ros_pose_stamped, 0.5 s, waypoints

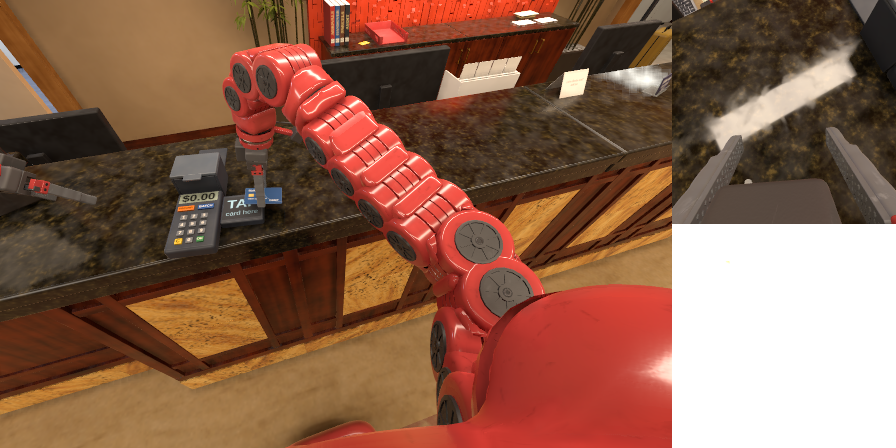R 665 3 1235, 2 12 -99, 98 -17 -1, 54. L 720 385 1277, 45 -21 -86, -42 -91 0, 80. Camera 159 -21 1700, 61 -19 -77, -29 -96 0
right_pose: {position: {x: 0.6650, y: 0.0032, z: 1.2347}, orientation: {x: -0.764, y: -0.642, z: -0.046, w: 0.042}}
right_gripper: {position: 0.0536}
left_pose: {position: {x: 0.7197, y: 0.3851, z: 1.2773}, orientation: {x: 0.943, y: -0.208, z: 0.254, w: 0.057}}
left_gripper: {position: 0.0800}

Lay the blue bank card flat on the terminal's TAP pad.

right_pose: {position: {x: 0.6626, y: 0.0552, z: 1.2224}, orientation: {x: -0.751, y: -0.657, z: -0.052, w: 0.046}}
right_gripper: {position: 0.0524}
left_pose: {position: {x: 0.7198, y: 0.3849, z: 1.2775}, orientation: {x: 0.943, y: -0.208, z: 0.254, w: 0.057}}
